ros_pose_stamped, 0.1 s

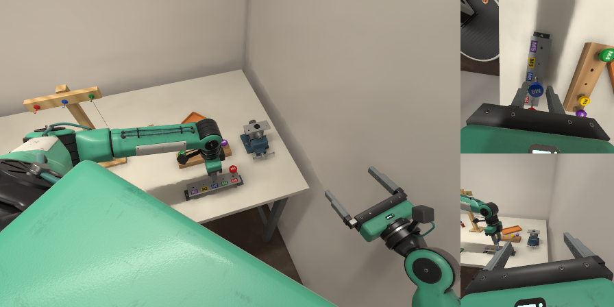R 505 -70 341, 60 78 -16, 79 -57 23, 110. L 480 323 105, 0 0 -100, 68 73 0, 39. Camera 117 38 854, 51 29 -81, 50 -86 0
right_pose: {position: {x: 0.5046, y: -0.0697, z: 0.3407}, orientation: {x: -0.639, y: -0.411, z: -0.612, w: 0.217}}
right_gripper: {position: 0.1100}
left_pose: {position: {x: 0.4802, y: 0.3234, z: 0.1055}, orientation: {x: 0.364, y: 0.931, z: 0.001, w: 0.001}}
left_gripper: {position: 0.0389}

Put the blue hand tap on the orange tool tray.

right_pose: {position: {x: 0.5046, y: -0.0698, z: 0.3403}, orientation: {x: -0.639, y: -0.411, z: -0.613, w: 0.217}}
left_pose: {position: {x: 0.4798, y: 0.3237, z: 0.1061}, orientation: {x: 0.576, y: 0.818, z: 0.002, w: 0.002}}
